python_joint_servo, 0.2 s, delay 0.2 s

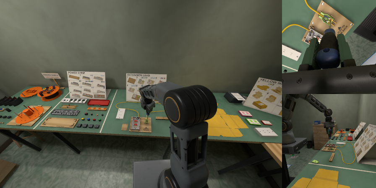R joints -14 17 111 -11 49 -105, 480 81 196, 9 -13 -99, -80 -60 0, 31. Torso joints 508. Base. Camera 24 162 745, 75 -4 -66, -6 -100 0
arm.servo_j([-0.252, 0.305, 1.929, -0.193, 0.857, -1.841])
arm.gripper.move(0.031)
torso.move(0.508)
base.move(0.000, 0.000, 0.000)

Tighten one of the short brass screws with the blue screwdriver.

arm.servo_j([-0.224, 0.277, 1.987, -0.119, 0.745, -2.527])
arm.gripper.move(0.022)
